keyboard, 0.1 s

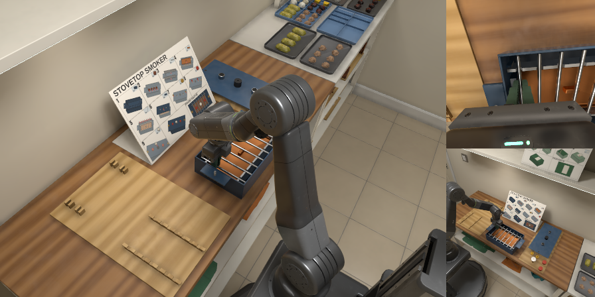R 41 967 777, 0 100 0, 56 1 83, 7. Base. Camera 1036, 5 75 66, 100 -7 0

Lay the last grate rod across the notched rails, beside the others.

> z15
